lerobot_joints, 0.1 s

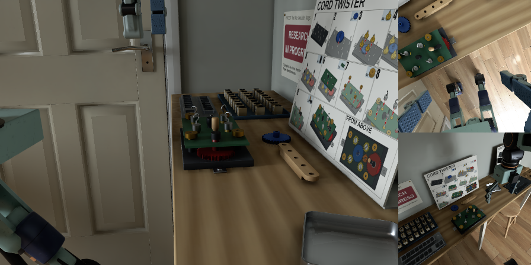R joints 12 6 3 96 0 77 -8, 448 -65 239, 0 0 -100, 0 -100 0, 138. Torso joints 283. Base. Camera 601 -632 261, -13 94 -30, 99 13 -2
{"j1.pos": 11.8, "j2.pos": 6.3, "j3.pos": 3.3, "j4.pos": 96.3, "j5.pos": -0.5, "j6.pos": 77.4, "j7.pos": -8.4, "grip.pos": 100, "t1.pos": 282.8, "forward.pos": 0.0, "left.pos": 0.0, "turn_left.pos": 0.0}

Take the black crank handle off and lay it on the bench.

{"j1.pos": 11.8, "j2.pos": 6.4, "j3.pos": 3.2, "j4.pos": 96.2, "j5.pos": -0.4, "j6.pos": 77.4, "j7.pos": -8.5, "grip.pos": 100, "t1.pos": 282.8, "forward.pos": 19.1, "left.pos": -31.9, "turn_left.pos": 3.0}
